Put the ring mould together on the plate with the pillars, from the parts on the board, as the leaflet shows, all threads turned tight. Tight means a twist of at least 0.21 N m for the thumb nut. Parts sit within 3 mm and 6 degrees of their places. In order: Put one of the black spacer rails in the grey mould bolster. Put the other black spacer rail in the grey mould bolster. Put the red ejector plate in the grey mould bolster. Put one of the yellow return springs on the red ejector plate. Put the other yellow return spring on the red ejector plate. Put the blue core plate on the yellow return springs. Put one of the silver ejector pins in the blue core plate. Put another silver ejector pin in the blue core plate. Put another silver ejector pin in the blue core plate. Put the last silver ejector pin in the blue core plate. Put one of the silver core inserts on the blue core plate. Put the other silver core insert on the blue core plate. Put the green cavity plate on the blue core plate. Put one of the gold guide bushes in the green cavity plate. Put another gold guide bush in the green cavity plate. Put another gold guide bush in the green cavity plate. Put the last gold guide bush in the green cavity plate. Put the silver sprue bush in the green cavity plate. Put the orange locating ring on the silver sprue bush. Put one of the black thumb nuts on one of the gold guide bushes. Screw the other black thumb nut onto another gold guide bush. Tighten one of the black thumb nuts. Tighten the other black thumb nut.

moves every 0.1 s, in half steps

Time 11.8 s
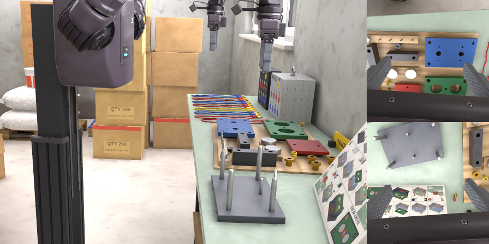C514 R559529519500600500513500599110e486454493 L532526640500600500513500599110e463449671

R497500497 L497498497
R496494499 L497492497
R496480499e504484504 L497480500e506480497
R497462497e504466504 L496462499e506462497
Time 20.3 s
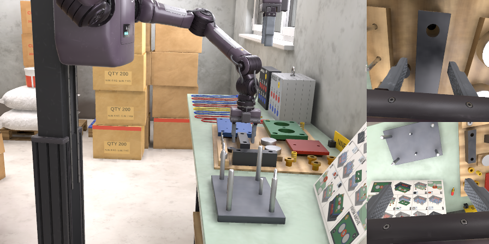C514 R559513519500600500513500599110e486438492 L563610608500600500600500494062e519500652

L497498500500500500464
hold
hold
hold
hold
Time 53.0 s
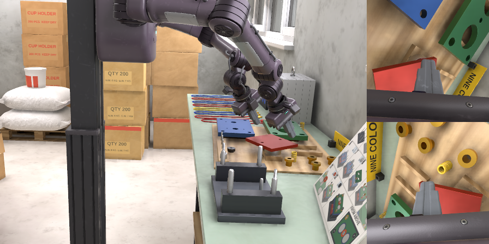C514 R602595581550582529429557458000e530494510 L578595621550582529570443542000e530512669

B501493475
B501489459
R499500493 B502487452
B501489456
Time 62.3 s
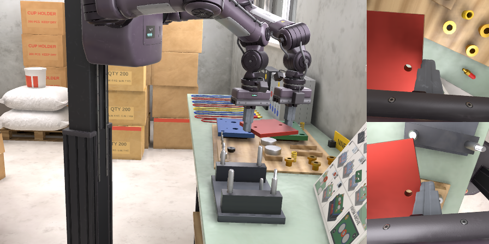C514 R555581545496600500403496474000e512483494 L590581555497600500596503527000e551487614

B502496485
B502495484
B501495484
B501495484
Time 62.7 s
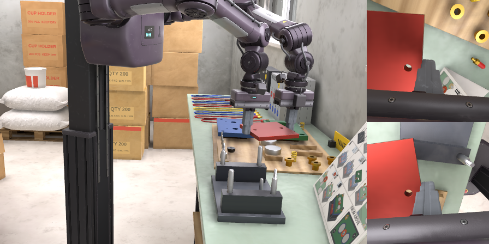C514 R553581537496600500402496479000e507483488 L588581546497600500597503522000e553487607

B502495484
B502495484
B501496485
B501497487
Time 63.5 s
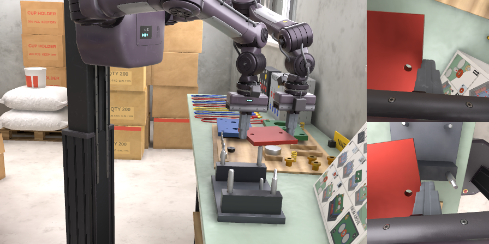C514 R548581526496600500401496486000e500483481 L585581532497600500599503515000e554487595

B500500499
B500499497
B501498494
B501497490
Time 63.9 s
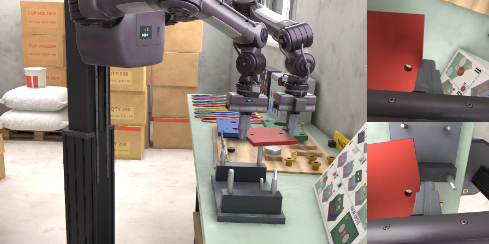C514 R548581525496600500401496487000e499483480 L584581531497600500599503514000e554487594

B501496488
B501496486
B502495485
B502495484
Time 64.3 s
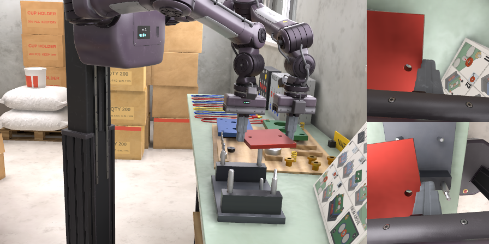C514 R546581520496600500400496491000e495483476 L582581524497600500599503510000e554487587

B502495484
B501496486
B501497488
B501497490
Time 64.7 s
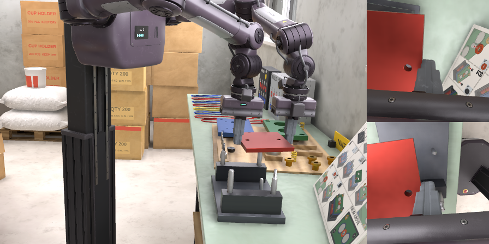C514 R542581512496600501400496496000e490483472 L579581515497600501600503505000e554487580

B501498493
B500499497
hold
hold
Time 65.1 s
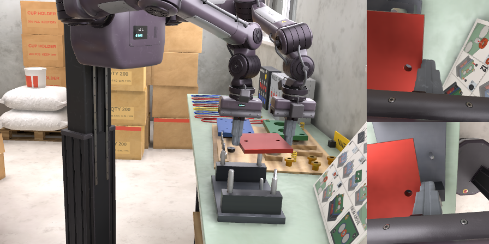C514 R541581510496600501400496497000e488483470 L578581512497600501600503504000e554487578

hold
hold
hold
R494488483501506490500 L435498472499508510500
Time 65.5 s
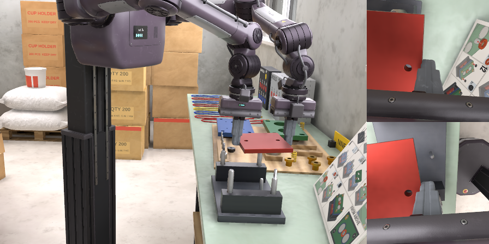C514 R541581511496600501400496497000e488483471 L578581513497600501600503504000e554487578

R467494468501510490500 L408504451499512510500
R466520466503510489500 L406528450502512510500
R483546475 L423556464502510510500
R507560487501504490500 L445572482
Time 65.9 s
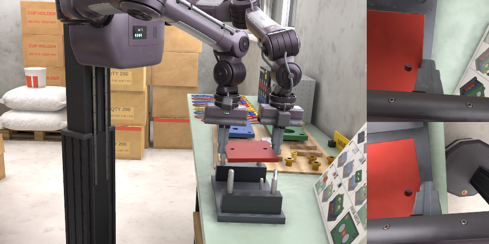C514 R530588504497600501400497502000e481487462 L567587504497600502600503499000e549492571

R523560500 L462572496
R528546505 L467556502
R528526505 L467536502
R525506503 L463516498
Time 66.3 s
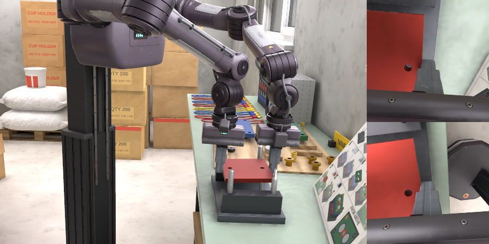C514 R530600504496600501400496503000e482494463 L567599504497600501600503498000e546499568

R524494501
L465500499
L466500500499504510500
hold
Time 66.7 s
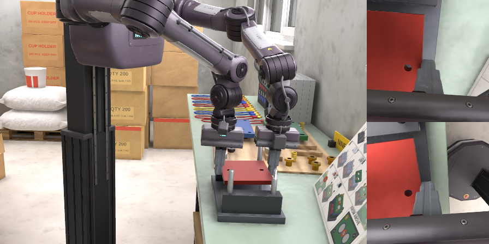C514 R530601503497600501400497503000e482494463 L567600503497600501600503498000e546500568

hold
R527488504
hold
hold
hold
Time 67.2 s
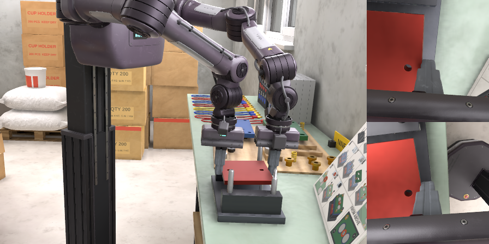C514 R530601504497600501400497503000e482494463 L567600503497600501600503498000e546500568

Le491516494
L466500500
R530494504500504494500e513496513 L467510502500504514500
R531500505500504497500 L469518500499506518500
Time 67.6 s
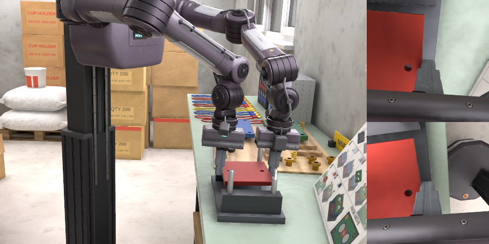C514 R530601504495600501400495503000e483494464 L567602504495600501600505498000e546502567

R531504505499504496500 L469520500
R528508505 L467520499
R525514503 L463524500
R524520501 L463528500
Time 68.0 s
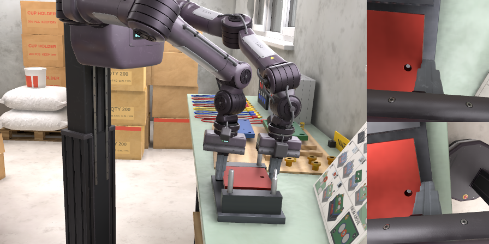C514 R531606504493600501400493504000e485496467 L567607503493600501600507497000e543505565

R527530501 L465538499
R527534501 L466544500
R527528501 L466538500
R527518501 L465524499
